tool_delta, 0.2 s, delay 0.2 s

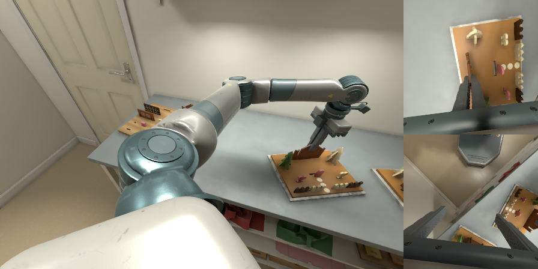R 517 304 87, 0 100 0, -36 0 93, 128. L 454 508 463, 0 100 -1, 10 -1 -100, 5. Base. Head 69 43. Camera 604, 0 68 73, 100 0 0

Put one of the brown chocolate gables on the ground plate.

R500500500500500500500 L500500501500500500513 B500500500
